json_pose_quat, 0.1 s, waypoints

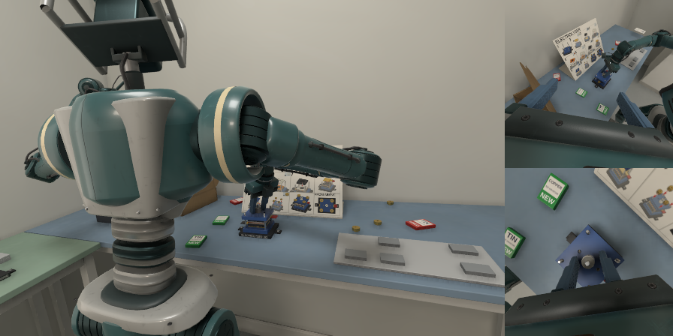R 422 -95 87, 20 29 -94, 83 -56 0, 38. L 331 230 428, 48 -67 -56, -85 -51 -12, 110. Base. Camera -403 -414 419, 91 36 -20, 35 -93 -8
{"right": {"position": [0.422, -0.095, 0.087], "rotation": [0.084, -0.868, -0.463, -0.159], "gripper": 0.038}, "left": {"position": [0.331, 0.230, 0.428], "rotation": [0.183, 0.754, -0.461, 0.431], "gripper": 0.110}, "base": [0.000, 0.000, 0.000]}

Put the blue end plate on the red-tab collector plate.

{"right": {"position": [0.421, -0.095, 0.089], "rotation": [0.085, -0.869, -0.462, -0.154]}, "left": {"position": [0.330, 0.231, 0.428]}}
